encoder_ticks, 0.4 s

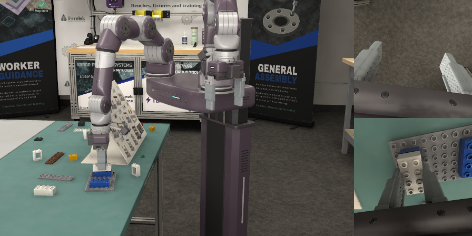R joints -26 53 23 90 -1 14 57, 413 -17 808, 0 0 -100, 50 86 0, 30. L joints 55 -9 29 115 0 45 33, 219 419 1089, 0 0 -100, -100 2 0, 94. Torso joints 761. Base. Camera 1032 1365 1360, -55 -80 -25, -83 56 0
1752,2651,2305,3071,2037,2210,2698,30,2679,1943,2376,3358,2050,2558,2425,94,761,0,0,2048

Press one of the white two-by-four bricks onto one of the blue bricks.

1754,2682,2304,3046,2044,2213,2690,0,2677,1945,2375,3356,2049,2560,2428,94,760,0,0,2048
